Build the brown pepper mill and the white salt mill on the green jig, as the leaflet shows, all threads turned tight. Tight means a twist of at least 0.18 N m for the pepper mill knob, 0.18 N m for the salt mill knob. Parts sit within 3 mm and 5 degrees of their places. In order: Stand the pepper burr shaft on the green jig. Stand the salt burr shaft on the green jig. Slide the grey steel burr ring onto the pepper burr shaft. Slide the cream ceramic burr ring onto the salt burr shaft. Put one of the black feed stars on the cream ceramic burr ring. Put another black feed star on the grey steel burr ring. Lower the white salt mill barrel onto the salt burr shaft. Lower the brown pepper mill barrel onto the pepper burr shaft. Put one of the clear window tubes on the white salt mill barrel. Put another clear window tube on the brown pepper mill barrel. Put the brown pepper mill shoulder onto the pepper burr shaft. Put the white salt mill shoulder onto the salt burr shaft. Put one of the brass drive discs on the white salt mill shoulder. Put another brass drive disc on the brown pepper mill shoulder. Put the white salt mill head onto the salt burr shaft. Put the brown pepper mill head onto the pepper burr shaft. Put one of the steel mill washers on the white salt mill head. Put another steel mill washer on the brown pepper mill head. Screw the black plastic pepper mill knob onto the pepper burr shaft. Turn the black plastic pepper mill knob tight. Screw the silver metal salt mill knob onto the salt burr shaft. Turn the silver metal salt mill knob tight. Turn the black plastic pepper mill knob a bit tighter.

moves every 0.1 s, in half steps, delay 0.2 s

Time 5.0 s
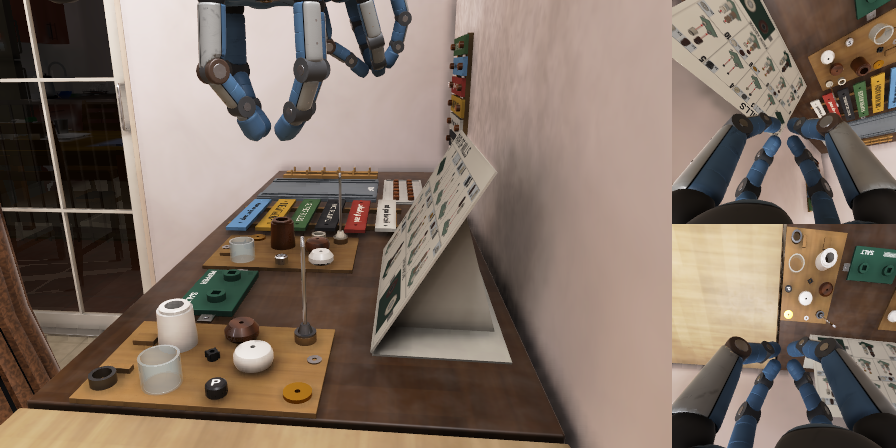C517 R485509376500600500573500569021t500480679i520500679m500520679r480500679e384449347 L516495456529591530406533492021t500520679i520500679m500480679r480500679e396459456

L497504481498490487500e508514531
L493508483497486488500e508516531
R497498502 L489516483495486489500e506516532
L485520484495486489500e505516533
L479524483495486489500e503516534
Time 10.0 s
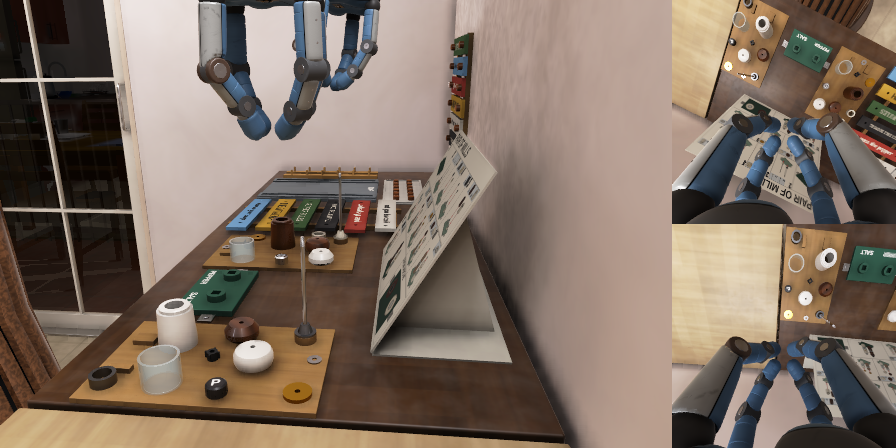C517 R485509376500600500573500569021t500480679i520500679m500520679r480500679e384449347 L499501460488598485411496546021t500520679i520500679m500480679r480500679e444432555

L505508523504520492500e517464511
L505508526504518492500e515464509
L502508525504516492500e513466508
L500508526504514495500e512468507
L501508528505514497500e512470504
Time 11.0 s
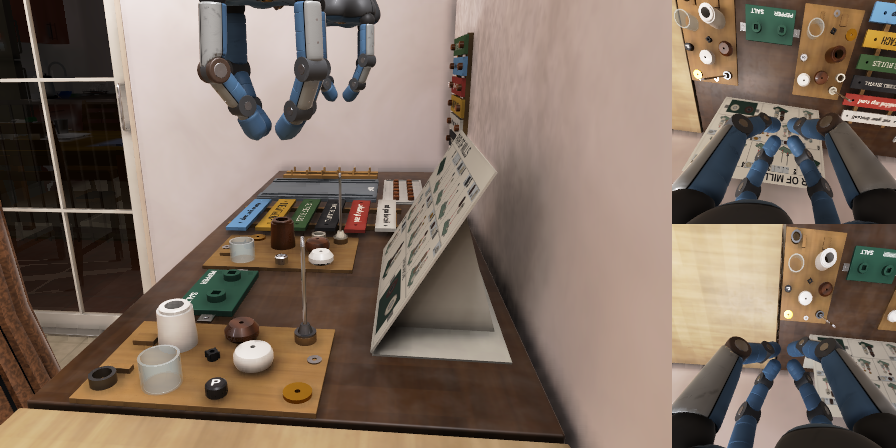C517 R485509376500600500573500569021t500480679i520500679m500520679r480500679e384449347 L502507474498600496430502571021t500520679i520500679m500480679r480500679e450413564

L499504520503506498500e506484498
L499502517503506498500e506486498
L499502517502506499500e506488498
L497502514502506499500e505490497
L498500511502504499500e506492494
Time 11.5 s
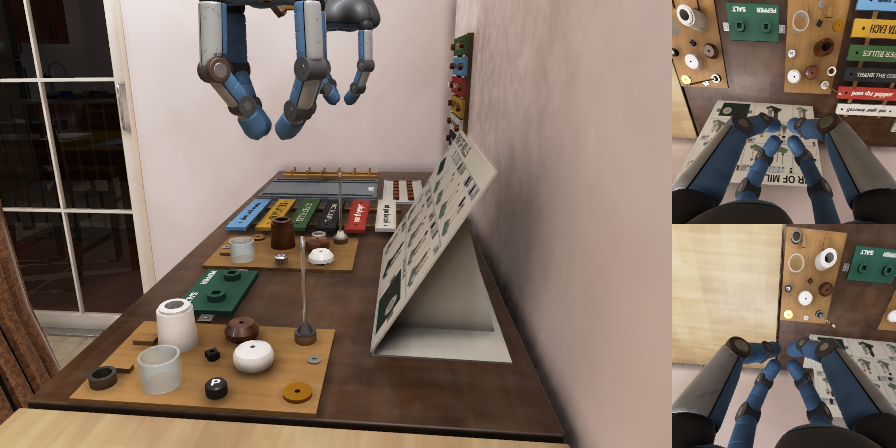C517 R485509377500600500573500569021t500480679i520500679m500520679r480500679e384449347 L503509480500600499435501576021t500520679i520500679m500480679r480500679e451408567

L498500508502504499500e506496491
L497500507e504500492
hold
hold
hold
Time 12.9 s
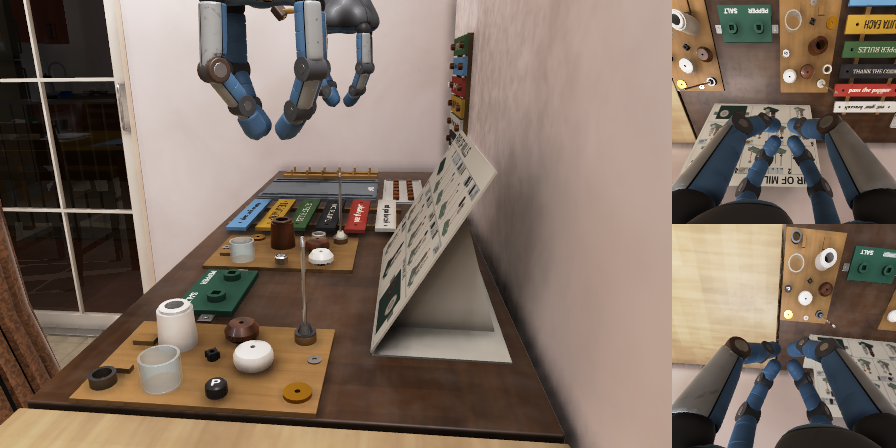C517 R485509376500600500573500569021t500480679i520500679m500520679r480500679e384449347 L503510483500600500438500578021t500520679i520500679m500480679r480500679e451405568

B479507548
B478508550
B481507541
L499498498500500500500 B489504524
hold
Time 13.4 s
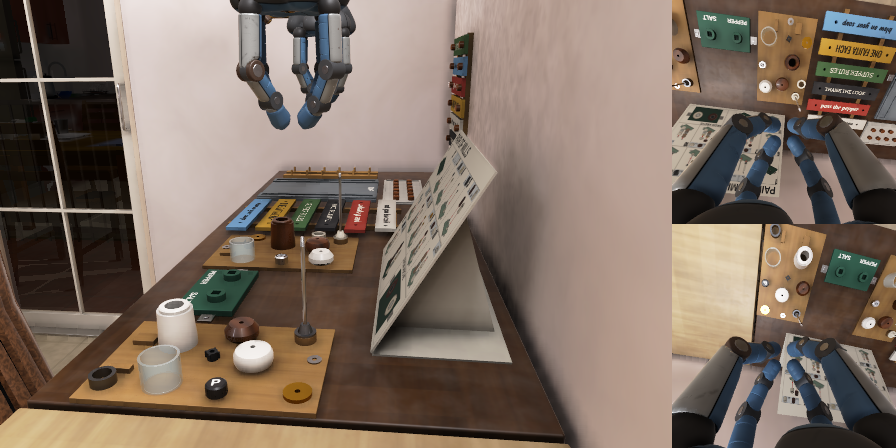C517 R488509404500600500563500578021t500480679i520500679m500520679r480500679e392449362 L492509512500600500428500569021t500520679i520500679m500480679r480500679e429405590

hold
hold
hold
hold
hold
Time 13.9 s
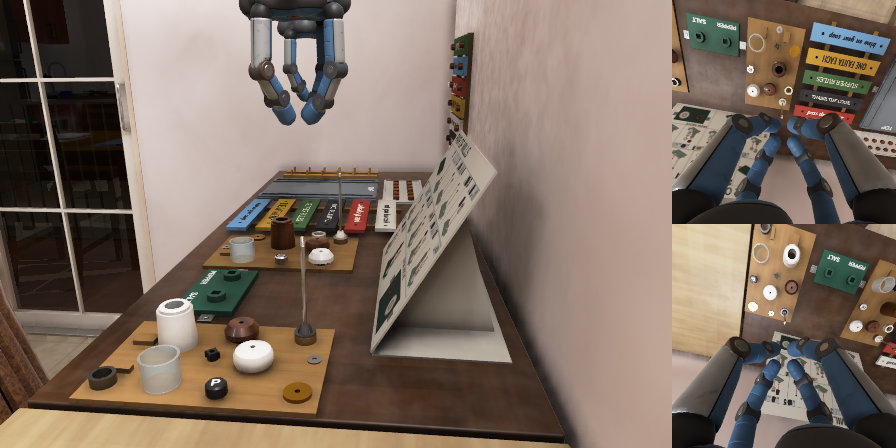C517 R489510412500600500560500580021t500480679i520500679m500520679r480500679e394449367 L489510519500600500425500566021t500520679i520500679m500480679r480500679e423406595

hold
hold
hold
hold
R498504497 L498502497
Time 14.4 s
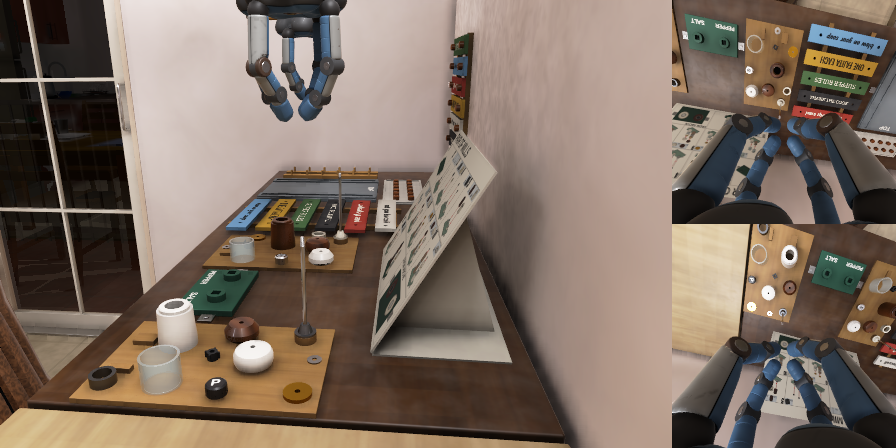C517 R488509414501600500559500580021t500480679i520500679m500520679r480500679e394449367 L487509522500600500425500566021t500520679i520500679m500480679r480500679e422405596

R496510501e505510504 L496510501e502514496
R494522502e507524503 L494522502e504528495
R496534501e507534503 L496534501e504542492
R497544499e506538506 L497544499e503548491
R499550498e506538506 L499550498e505550489
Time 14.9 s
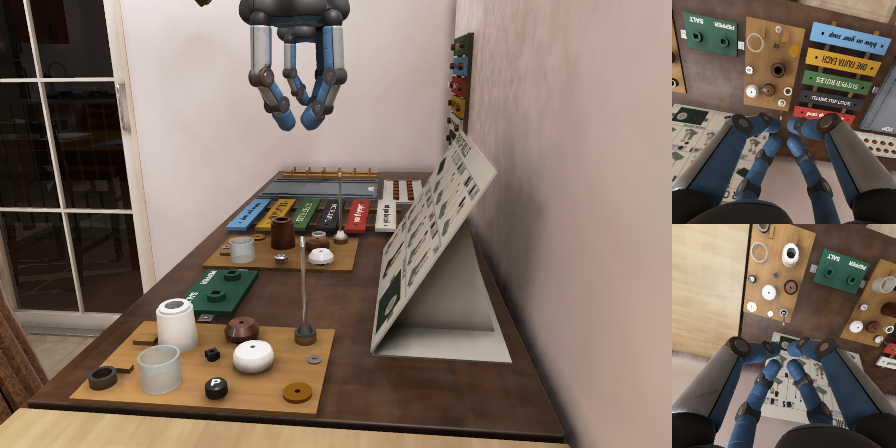C517 R488513413500600500559500580021t500480679i520500679m500520679r480500679e394452367 L488513521500600500425500566021t500520679i520500679m500480679r480500679e422408596

R499548498e505538504 L499546498e503548491
R496540498e505538504 L498540497e504544492
R496536498e505538504 L496536498e504542492
R497536499e507536503 L497536499e504542492
R497538499e507536503 L497536499e504542492
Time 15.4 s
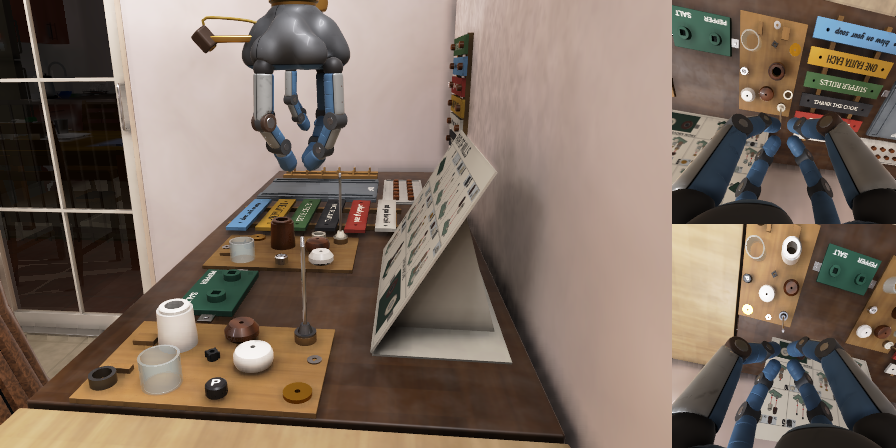C517 R488525413500600500559500580021t500480679i520500679m500520679r480500679e394464367 L488526521500600500425500566021t500520679i520500679m500480679r480500679e422421595

R497540499e507536503 L497538499e504544492
R497540499e507536503 L497538499e504544492
R497538499e507536503 L499538498e504544492
R496536498e507536503 L499536498e504542492
R496532498e507536503 L496532498e504540495
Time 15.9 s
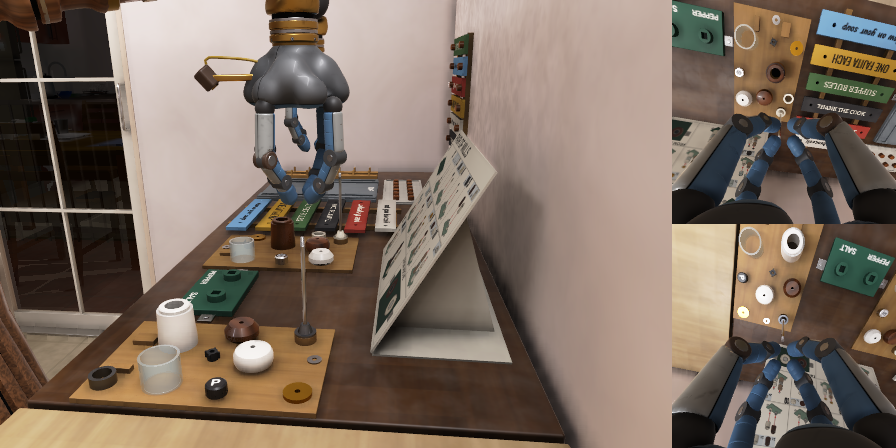C517 R488537413500600500559500580021t500480679i520500679m500520679r480500679e394475367 L487537521500600500425500566021t500520679i520500679m500480679r480500679e422432595

R499524498e508530502 L496522498e505532497
R499510498e508514502 L497510499
hold
hold
hold
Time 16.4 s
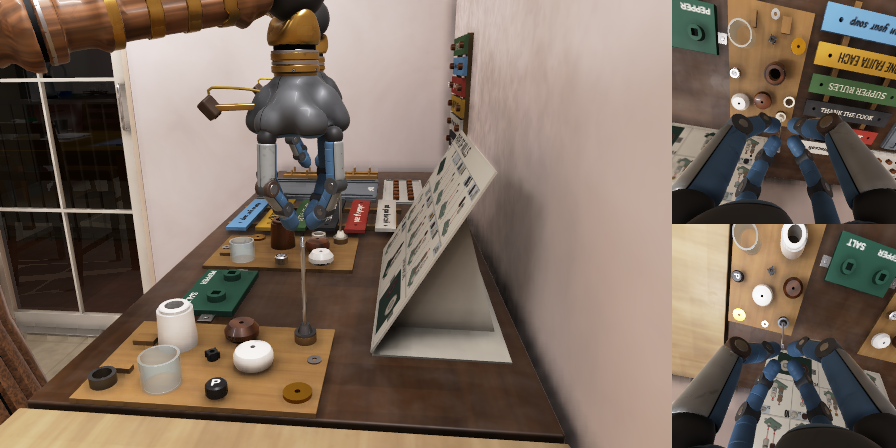C517 R488544413500600500559500580021t500480679i520500679m500520679r480500679e394484367 L488544521500600500425500566021t500520679i520500679m500480679r480500679e422440596

hold
R496514498 L503500498500506500500
R497530495 L512498497500512500500
R498548497 L521496496500518500500
R499556498 L527496494500526500500
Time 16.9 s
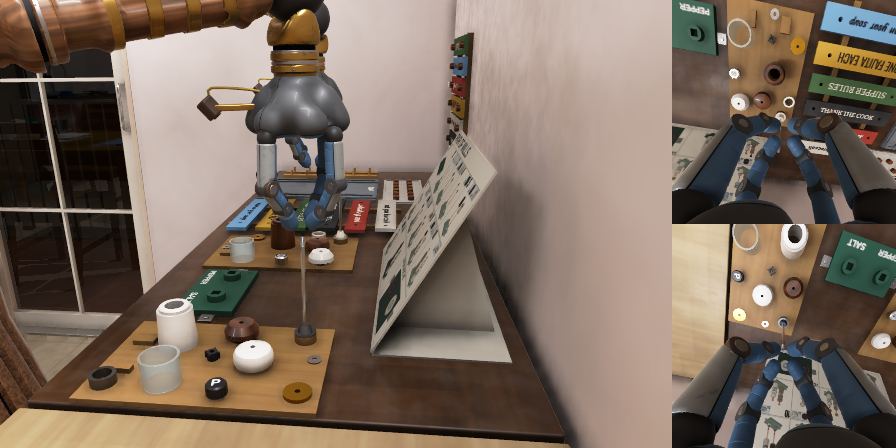C517 R488545413500600500559500580021t500480679i520500679m500520679r480500679e394484367 L488544521500600500426500567021t500520679i520500679m500480679r480500679e422440595

R497550499 L533498495500530500500
R496534498 L534498494502530499500
R496516498 L533498495501530497500
R496504498 L530498495499528498500e521498470
L521500496500522500500e517494475
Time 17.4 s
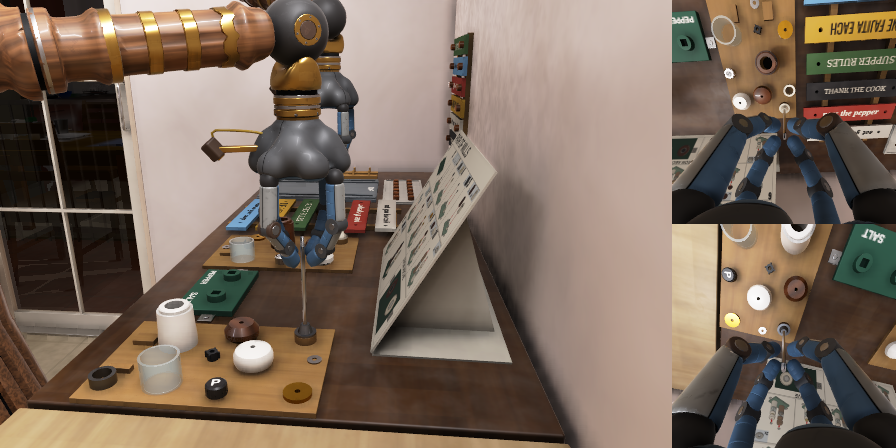C517 R488558413500600500559500580021t500480679i520500679m500520679r480500679e392487370 L496544520499600500444500583021t500520679i520500679m500480679r480500679e426439590

L513500498500514500500
R497500499 L506498498501506497500
hold
L497498499
L498498501500500500500
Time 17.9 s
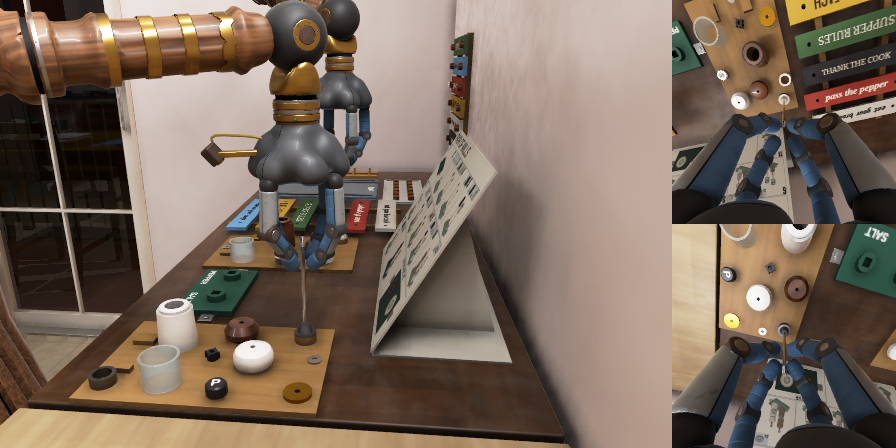C517 R488559412500600500559500580021t500480679i520500679m500520679r480500679e392488370 L502545519500600500460500592021t500520679i520500679m500480679r480500679e429438586

hold
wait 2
R497498499 L496498498
hold
L496498501
hold
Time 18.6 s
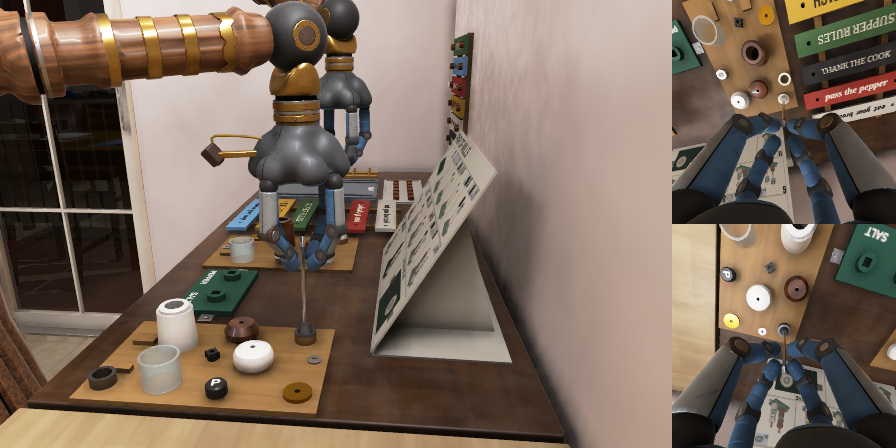C517 R488559413500600500559500580021t500480679i520500679m500520679r480500679e392488370 L502545519500600500460500592021t500520679i520500679m500480679r480500679e429438586

hold
L497498499
hold
Rt500502500i498500500m500497500r502500500
Rt500504500i496500500m500495500r504500500
Rt500504500i495500500m500494499r505500500
Rt500504500i495500500m500494499r505500500
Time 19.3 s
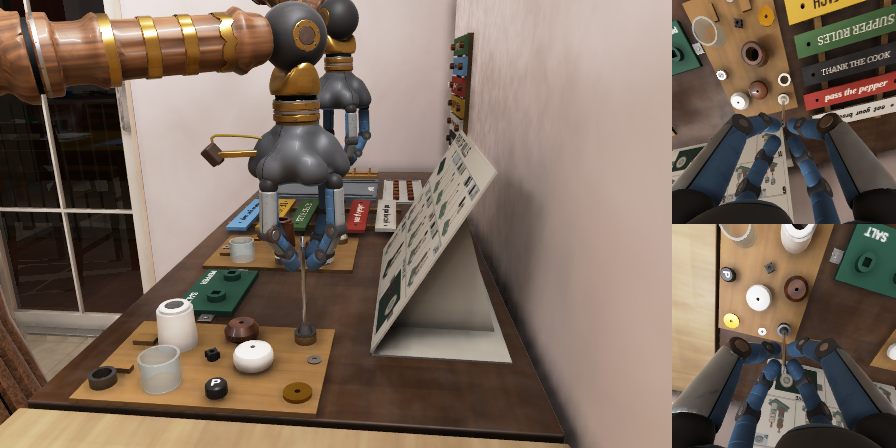C517 R488559413500600500559500580019t500481679i519500679m500519679r481500679e392488370 L502545520500600500460500592021t500520679i520500679m500480679r480500679e429438586

Rt500504500i495500500m500495500r505500500
Rt500504500i495500500m500496500r505500500
Rt500504500i495500500m500495500r505500500
Rt500505500i494500499m500494499r506500499
Rt500505500i493500499m500494499r507500499
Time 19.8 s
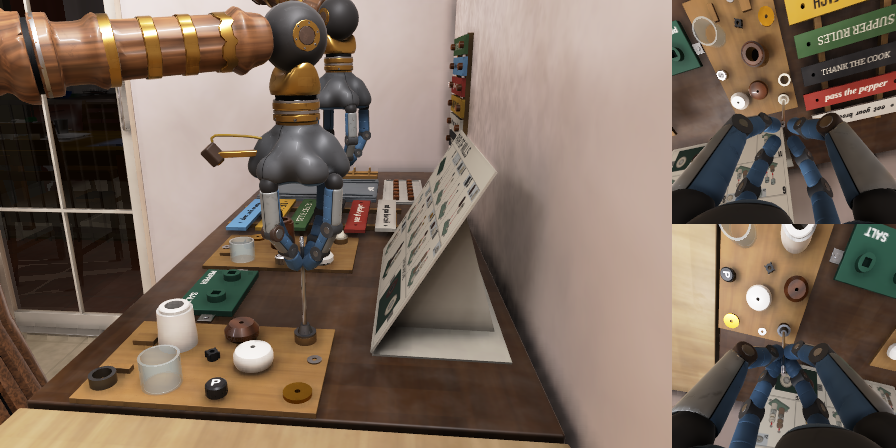C517 R488559413500600500559500580006t500487679i513500680m500512679r487500679e392488370 L502545520500600500460500592021t500520679i520500679m500480679r480500679e429438586

Rt500502498i495500497m500496497r505500497
Rt500505496i491500494m500491494r509500494
Rt500506495i490500493m500489493r510500493
Rm500490494
R497496499m500491495
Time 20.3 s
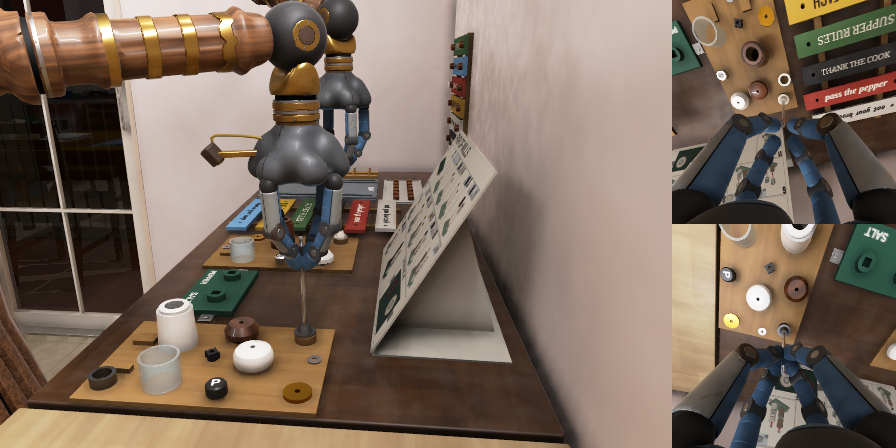C517 R488559413500600500559500580002t500489679i510500679m500510679r489500679e392488370 L502545520500600500460500592021t500520679i520500679m500480679r480500679e429438586

R497494499
R497492499
R497492499
hold
hold
hold
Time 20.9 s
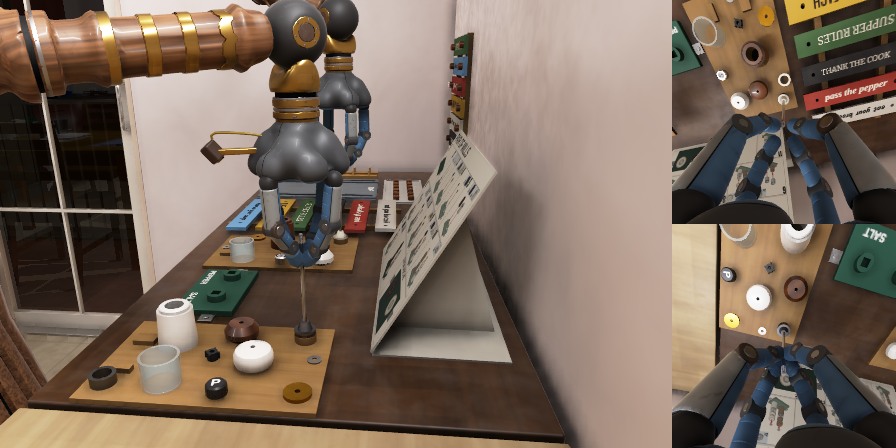C517 R488558413500600500559500580002t500489678i510500679m500510679r490500679e392488370 L502545520500600500460500592021t500520679i520500679m500480679r480500679e429438586

R496486498
R496472498
R497460502
R491456508e513484494
R478468529
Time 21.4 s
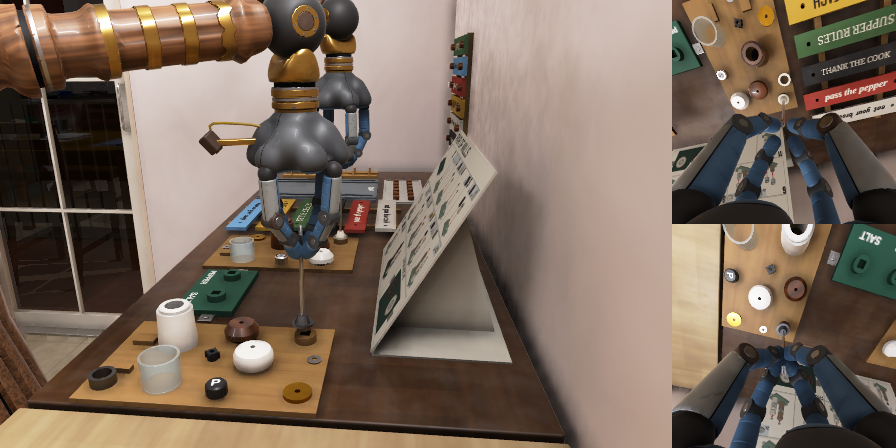C517 R488554413500600500560500580002t500489678i510500679m500510679r490499679e392487369 L502545520500600500460500592021t500520679i520500679m500480679r480500679e429438586

R464484550
R450496569
R443498578
R441502584
R441504584
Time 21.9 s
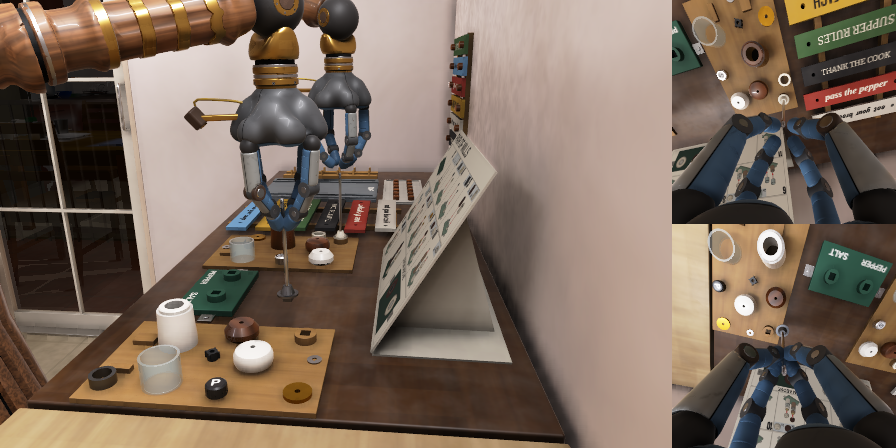C517 R479548425501600500560500580002t500489678i510500679m500510679r490499679e390489370 L502545520500600500460500592021t500520679i520500679m500480679r480500679e429438586

R441506582e495518532
R441506582e496516531
R441506582e497516535
R441508582e495516539
R446508574e495512537
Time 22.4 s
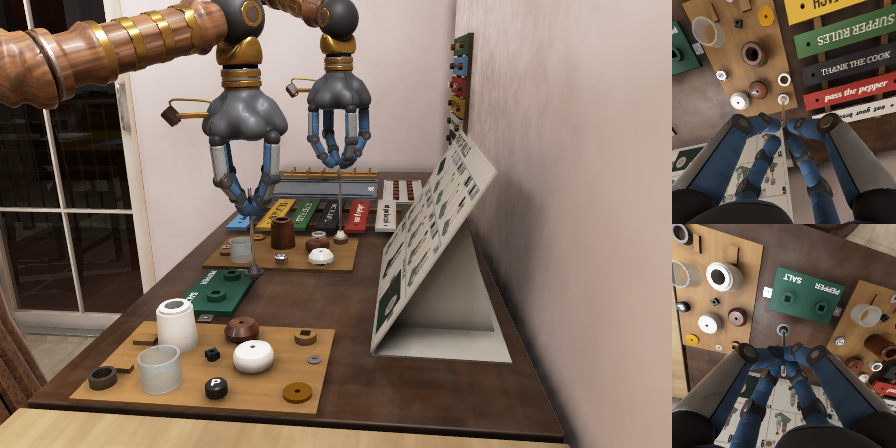C517 R464550449501600500560500580002t500489678i510500679m500510679r490499679e387496379 L502545520500600500460500592021t500520679i520500679m500480679r480500679e429438586

R452508562
R466506544
R479504526
R487502513
R491502508
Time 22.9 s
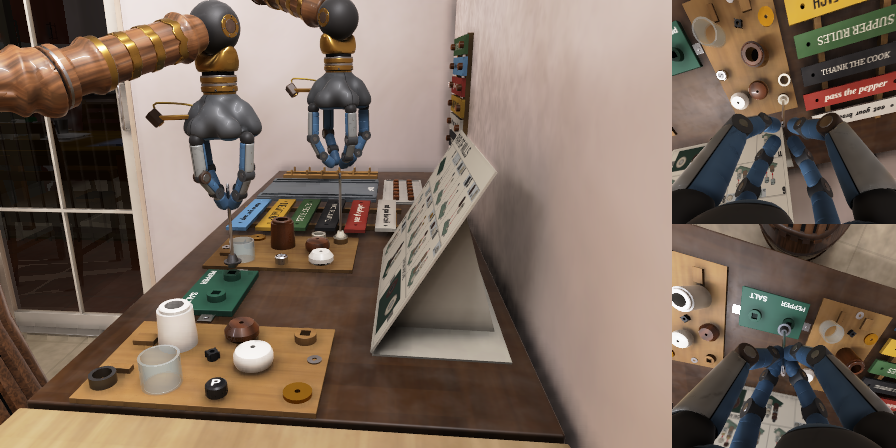C517 R452552466501600499560500580002t500489678i510500679m500510679r490500679e384500388 L502545520500600500460500592021t500520679i520500679m500480679r480500679e429438586

R493502504
hold
hold
hold
hold
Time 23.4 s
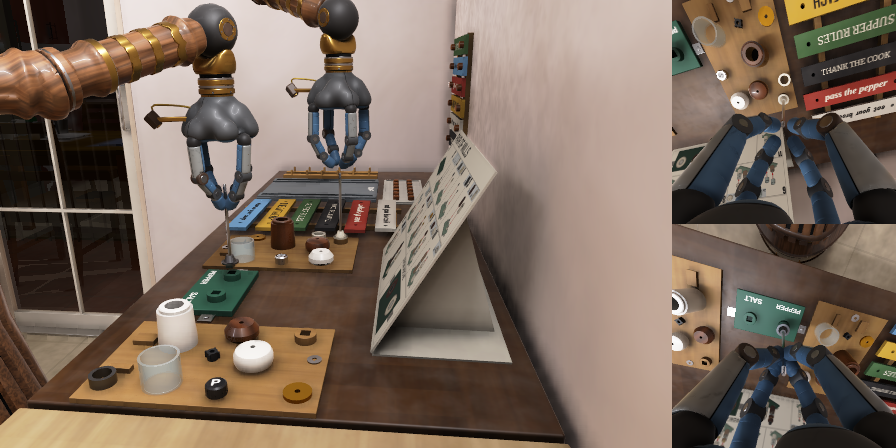C517 R451553468500600500559500580002t500489678i510500679m500510679r490499679e384501389 L502545520500600500460500592021t500520679i520500679m500480679r480500679e429438586

hold
hold
hold
hold
R498498497
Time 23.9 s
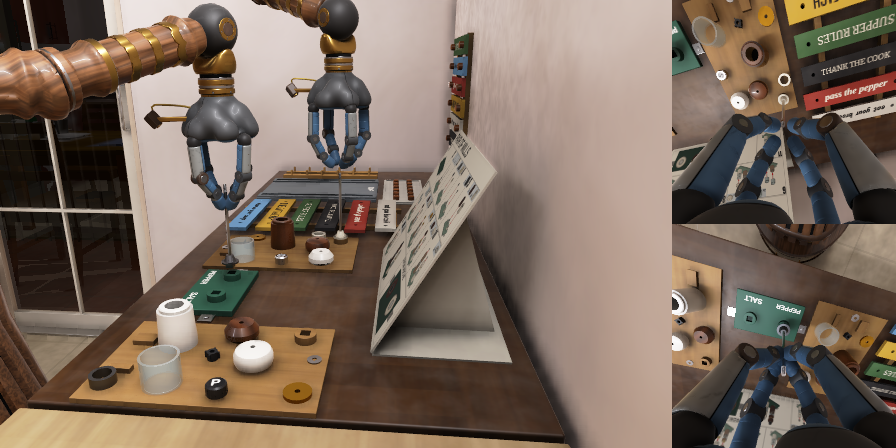C517 R451553468500600500559500580002t500489678i510500679m500510679r490500679e384501389 L502545520500600500460500592021t500520679i520500679m500480679r480500679e429438586

hold
hold
R496498498
hold
L496500498
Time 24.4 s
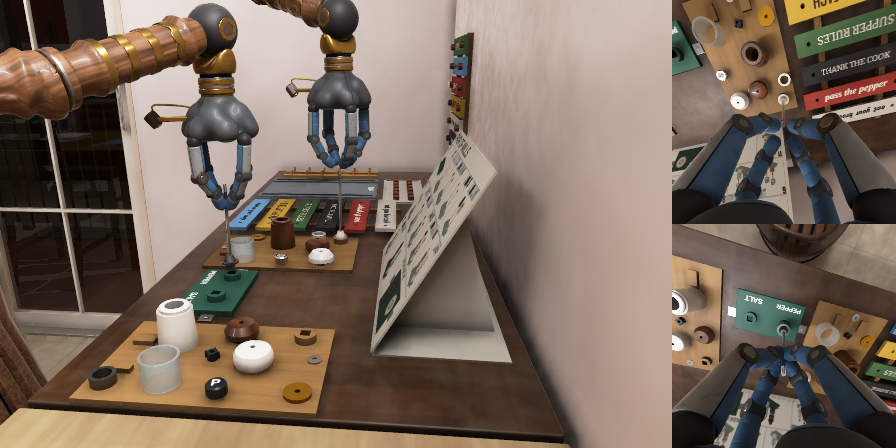C517 R451553468500600500559500580002t500489678i510500679m500510679r490500679e384501389 L502545520500600500460500592021t500520679i520500679m500480679r480500679e429438586

R499504498 L496512498
R500510500 L496526498
R498514501 L496542498
R497516499i492500495 L497554499
R499516498 L497548499
R498514497 L496534498e504518481
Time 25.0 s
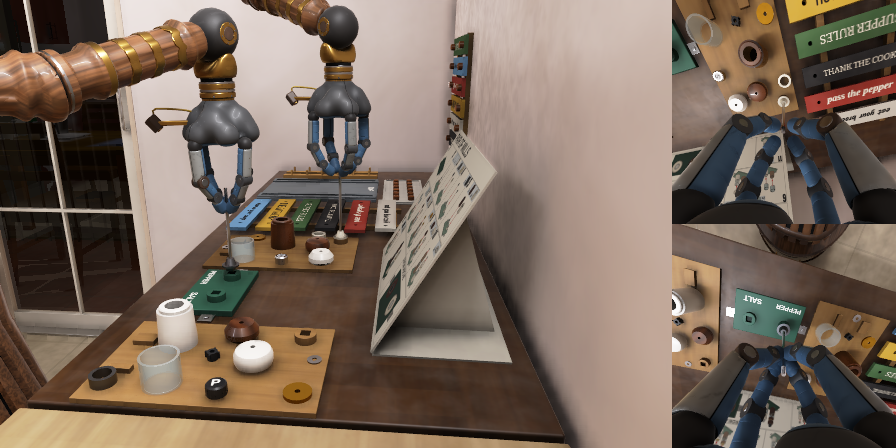C517 R451555468500600500559500580002t500489678i510500679m500510679r490500679e383501390 L502551520500600500460500592021t500520679i520500679m500480679r480500679e429442585

L496514498
hold
hold
hold
L499498498
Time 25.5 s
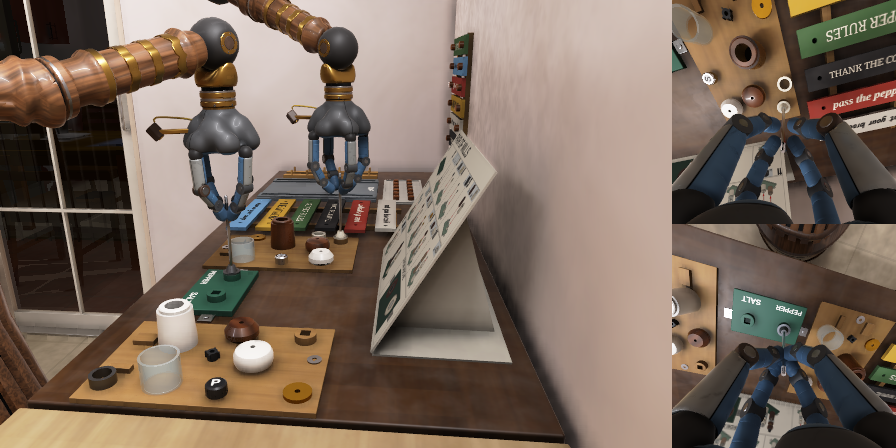C517 R451558468500600500559500580001t500489678i511500679m500510679r490500679e382502390 L502559520500600500460500592021t500520679i520500679m500480679r480500679e429446582

hold
Lt500495500i495500500m500505500r505500500
hold
Lt500495500i495500500m500505500r505500500
Lt500495500i495500500m500506500r505500500
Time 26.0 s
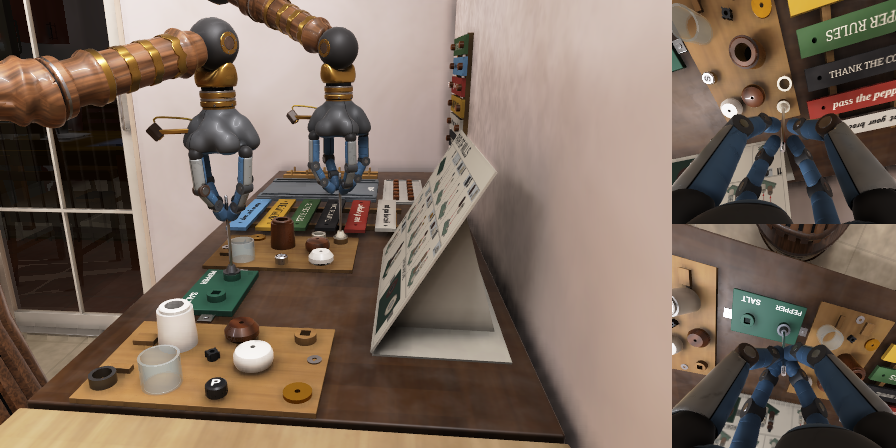C517 R451558468500600500559500580001t500489678i511500679m500510679r490500679e383502390 L502559520500600500460500592017t500518679i519500679m500482679r482500679e429446582

Lt500495500i495500500m500505500r505500500
Lt500495500i494500500m500506500r506500500
Lt500495500i494500500m500506500r506500500
Lt500494499i493500499m500502499r507500499
Lt500497498i495500497m500506496r505500497
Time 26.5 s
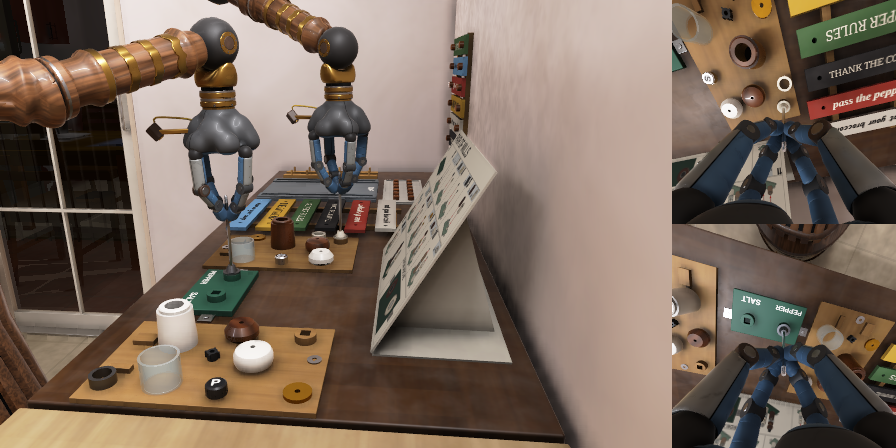C517 R451558468500600500559500580001t500489678i511500679m500510679r490500679e382502390 L502559520500600500460500592004t500512680i513500680m500488680r488500680e429446582

Lt500495495i491500493m500511492r509500493
Lt500494495i490500492m500513492r510500492
L496494498i491500494m500511494r510500494
L496492498t500494497m500510495
L497492499r509499495
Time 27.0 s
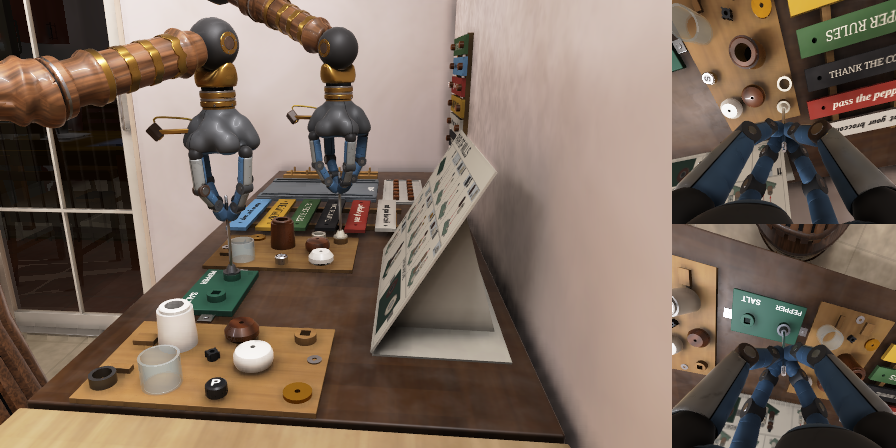C517 R451558468500600500559500580001t500489678i511500679m500510679r490500679e383502390 L502559520500600500460500592001t500510678i510500679m500490679r490500679e429446582

L499494498
L499494498
hold
hold
hold
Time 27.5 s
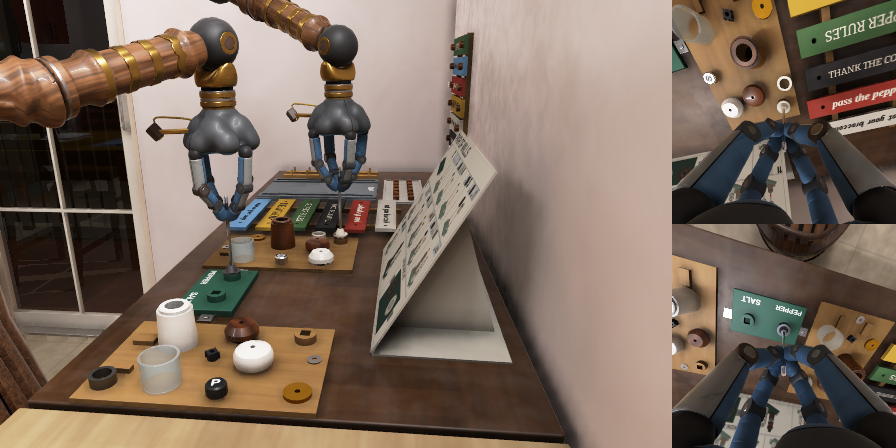C517 R451558468500600500559500580001t500489678i511500679m500510679r490500679e382502390 L502558520500600500460500592001t500510679i511500679m500489679r490500679e429445583

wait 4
Rt500503498i496500498m500495497r505500497
Rt500501500i499500500m500499500r501500500
R497496499t500499500i501500500m500501500r499500500
Rt500498500i502500500m500502500r498500500
R499496498t500498499i502500499m500502499r498500499
Rt500497499i503500499m500503499r497500499 Li492500496
R496496498t500492500i508500500m500510500r491500500
R496496498t500487500i513500500m500515500r486500500 L499494498
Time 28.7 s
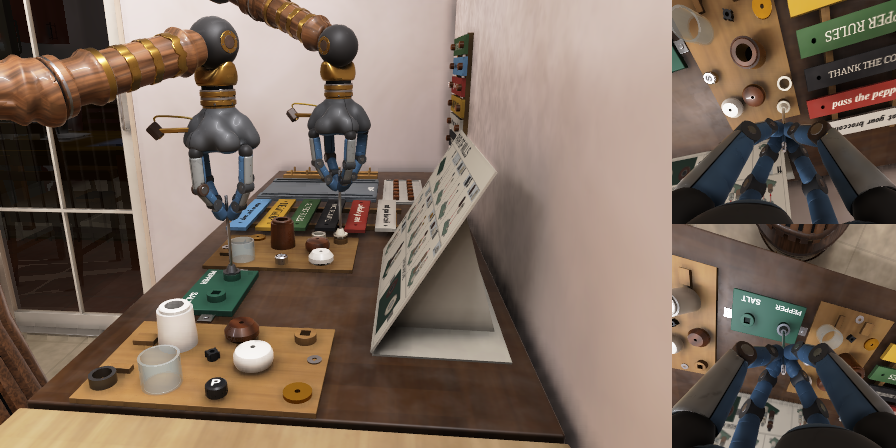C517 R451558468500600500559500580007t500486678i513499679m500512679r487499679e383502390 L502558520500600500460500592001t500510679i511500679m500489679r490500679e429445583

Rt500483501i517500501m500518501r482500501 L497484499
R499492498t500484501i517500501m500517501r483500501 L498470497
R497476499t500490501 L500460493
R496460498t500496500 L502456482
R497442495m500503500 L499464455e522484471
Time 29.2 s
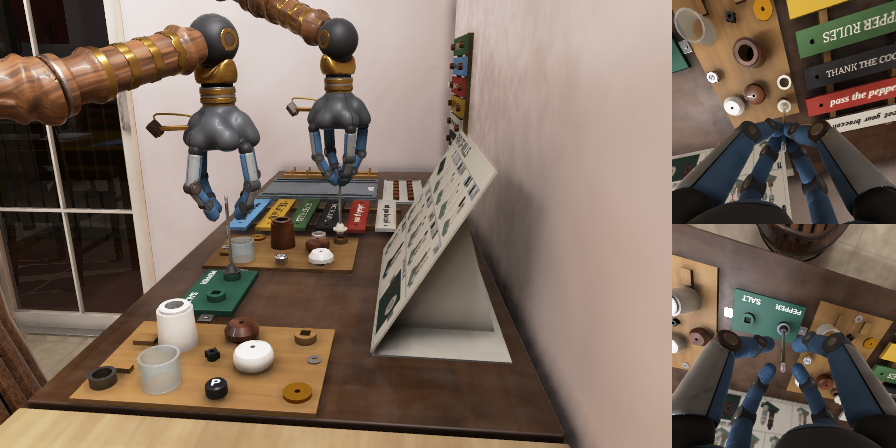C517 R451556468500600500559500580047t500466679i532499679m500532679r468499679e383501390 L502553520500600500460500592001t500510679i511500679m500489679r490500679e429444584

R495430489e529478486 L496472424e530488451
R488442463500504500500e524472453 L485474404e530494444
R478466431500506500500e509470422 L472476396e527498446
R470490410501508502500e475490418 L461478397e524500449
R463510400501508502500e445512431 L451480400e520502451
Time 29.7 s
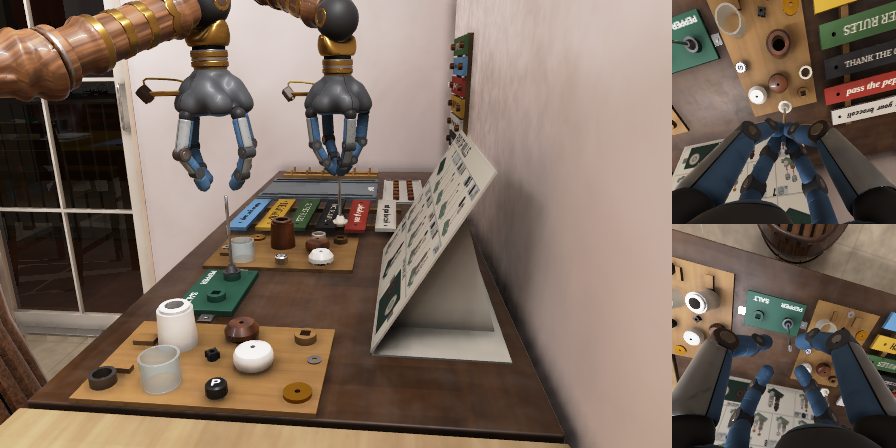C517 R449542463501600500561499579053t500464679i536499679m500537679r464499679e387498385 L501545502500600500460500592001t500510679i511500679m500489679r490500679e434440577

R463524400499508503500e429520443 L443484406e517504453
R467532402498508501500e436506435 L438490409e516506451
R468538404498508501500e457476409 L433496412e513510451
R468542404499508503500e460466407 L430500415e511514452
R470544403499508503500e446480428 L426506420e510516453
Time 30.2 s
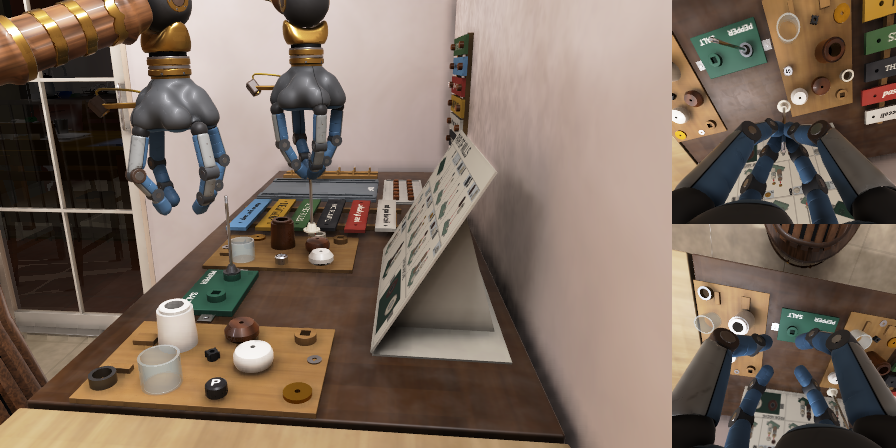C517 R441546437502600500567499575053t500464679i536499679m500537679r464499679e372499364 L486541476501600500460500592001t500510679i511500679m500489679r490500679e439439565

R469546405499508503500e433494448 L420512426e505518453
R469548408498508501500e431498457 L416516433e504524455
R469550413498508501500e434496462 L413522440e500526457
R470554417500508500500e438494467 L415528451e496530462
R472556418500508500500 L424528461e495530467
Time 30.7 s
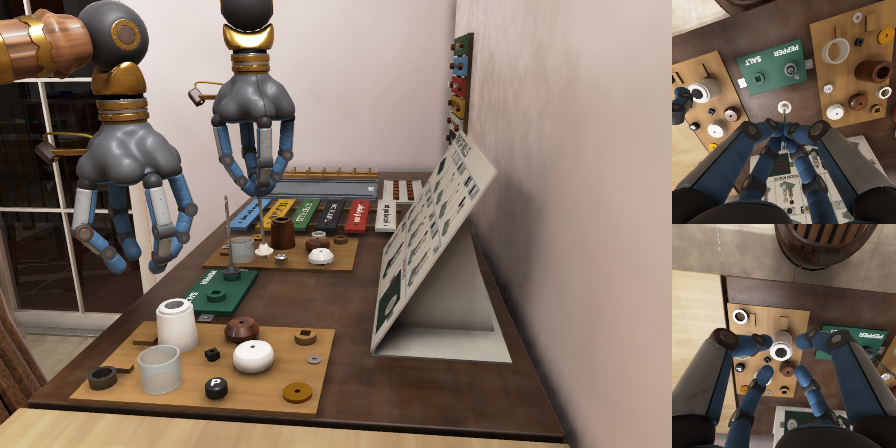C517 R433559410501600500572499569053t500464679i536499679m500537679r464499679e354495345 L465545455500600500460500592001t500510679i511500679m500489679r490500679e441443553

R473560422498508501500 L443524475e495524477
R477562432498508501500e450508497 L463516488e496516486
R485552455500506500500e463516510 L478510495498500501500t500493496i492499496m499511494r509500495e497510492
R490538478500504500500e482512509 L484506498
R495518492 L491502501
